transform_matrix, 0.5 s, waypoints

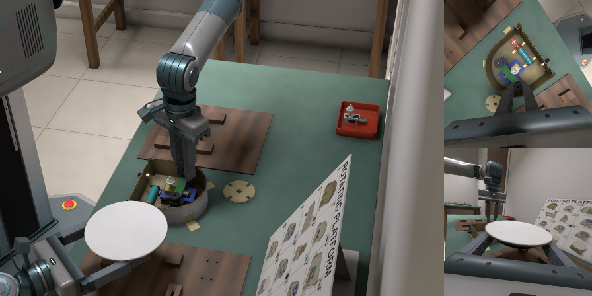R 657 -204 97, 31 95 0, 95 -31 0, 114. L 589 47 55, 0 0 -100, -99 11 0, 23. Base. Camera 1410 -852 1093, -48 61 -63, 79 61 -2
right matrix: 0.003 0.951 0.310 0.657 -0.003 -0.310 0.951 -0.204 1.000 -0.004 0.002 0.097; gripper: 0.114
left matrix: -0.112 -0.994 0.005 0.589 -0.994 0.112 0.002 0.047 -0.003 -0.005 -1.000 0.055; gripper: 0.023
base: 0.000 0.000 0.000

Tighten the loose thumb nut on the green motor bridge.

right matrix: -0.003 0.951 0.310 0.657 0.003 -0.310 0.951 -0.204 1.000 0.004 -0.002 0.097; gripper: 0.112
left matrix: -0.849 -0.528 0.002 0.589 -0.528 0.849 -0.002 0.047 -0.001 -0.002 -1.000 0.055; gripper: 0.000
